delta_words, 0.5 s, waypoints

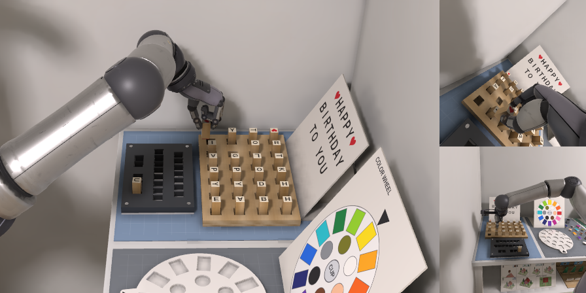R 7 834 1197, 1 100 0, 100 -1 5, 5, tips 13 27 104, 13 51 105, 5 37 56, -8 34 50. Base. Camera 927, 2 60 80, 100 -4 0

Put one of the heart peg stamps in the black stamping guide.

R left 54 down 2 near 5 tipaway 0 close 5t501507498i501493498m500500500r500501499 B500500500
